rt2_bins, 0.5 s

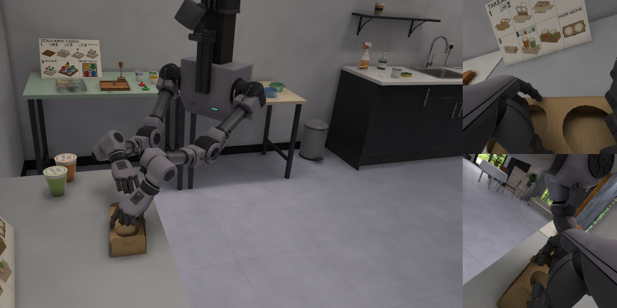R 637 71 101, 10 29 -95, 48 82 30, 15, tips 15 26 108, 23 68 110, 5 44 75, -11 40 66, -27 37 60. L 735 133 73, -7 -22 -97, -98 21 3, 60, tips 14 3 124, 25 -100 125, 5 -44 74, -11 -40 66, -27 -37 60. Base. Camera 1544 917 855, -81 -42 -42, -49 87 9

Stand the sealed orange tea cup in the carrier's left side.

0 127 127 136 128 128 128 213 128 127 128 128 128 128 128 128 128 128 128 128 128 128 128 128 128 149 128 128 128 119 129 125 128 128 132 129 128 128 128 128 128 128 128 128 128 128 128 128
